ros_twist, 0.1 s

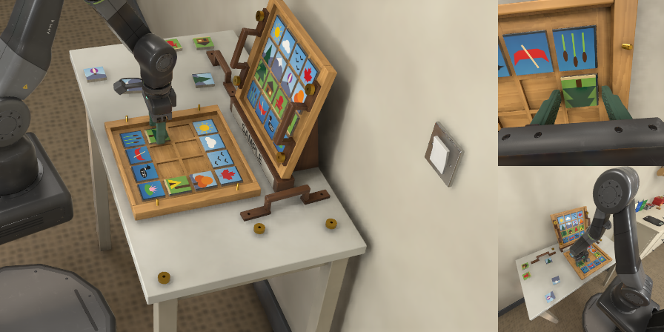R 438 -5 852, 1 1 -100, 20 98 1, 61. Base. Camera -175 -1270 2019, 43 60 -67, 85 -52 8

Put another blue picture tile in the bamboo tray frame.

twist: {linear: {x: 0.132, y: 0.100, z: 0.063}, angular: {x: 0.00, y: 0.00, z: 0.00}}
gripper: {position: 0.066}
cmd_vel: {linear: {x: 0.000, y: 0.000}, angular: {z: 0.00}}
